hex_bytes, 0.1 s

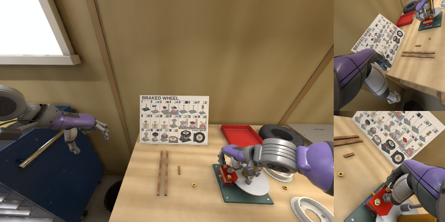R 254 459 273, 1 100 -4, -29 4 96, 20, tips 15 29 124, 24 64 126, 6 64 125, -10 40 66. L -263 306 268, 0 100 0, -72 0 -69, 75, tips 15 -2 125, 24 -92 126, 7 -92 126, -10 -40 66. Base. Head 1 33. Camera 1373, 0 54 84, 100 0 0

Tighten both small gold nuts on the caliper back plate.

800800800800800800CA78008008008008008008008008008008008008008008008008008003A1800800800800800800800800800800800800800800800800800
